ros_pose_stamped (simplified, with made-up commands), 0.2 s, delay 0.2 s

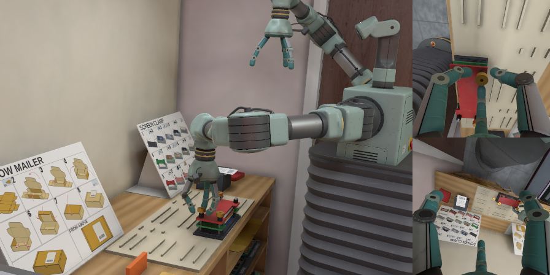R 381 2 512, 0 0 -100, 0 100 0, 142, tips 0 -82 147, 71 41 147, -71 41 147. L 411 386 92, 0 0 -100, 67 74 0, 39, tips 0 27 147, 24 -14 146, -24 -13 146. Base. Camera -282 1517 577, 51 -84 -20, -85 -53 6
right_pose: {position: {x: 0.3814, y: 0.0017, z: 0.5120}, orientation: {x: -0.001, y: -1.000, z: 0.001, w: 0.002}}
right_gripper: {position: 0.1421}
right_thumb: {thumb_x: 0.0000, thumb_y: -0.0818, thumb_z: 0.1467}
right_index: {index_x: 0.0707, index_y: 0.0408, index_z: 0.1467}
right_middle: {middle_x: -0.0707, middle_y: 0.0408, middle_z: 0.1467}
left_pose: {position: {x: 0.4113, y: 0.3857, z: 0.0916}, orientation: {x: -0.359, y: -0.933, z: -0.001, w: 0.000}}
left_gripper: {position: 0.0390}
left_thumb: {thumb_x: 0.0000, thumb_y: 0.0274, thumb_z: 0.1466}
left_index: {index_x: 0.0238, index_y: -0.0138, index_z: 0.1464}
left_middle: {middle_x: -0.0241, middle_y: -0.0134, middle_z: 0.1463}
base: {forward: 0.0000, left: 0.0000, turn_left: 0.000}

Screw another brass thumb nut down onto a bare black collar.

right_pose: {position: {x: 0.3814, y: 0.0016, z: 0.5120}, orientation: {x: -0.001, y: -1.000, z: 0.001, w: 0.002}}
left_pose: {position: {x: 0.4112, y: 0.3856, z: 0.0920}, orientation: {x: 0.147, y: -0.989, z: -0.001, w: -0.002}}
left_gripper: {position: 0.0253}
left_thumb: {thumb_x: 0.0000, thumb_y: 0.0206, thumb_z: 0.1446}
left_index: {index_x: 0.0153, index_y: -0.0085, index_z: 0.1435}
left_middle: {middle_x: -0.0157, middle_y: -0.0093, middle_z: 0.1433}
base: {forward: 0.0002, left: 0.0001, turn_left: 0.000}
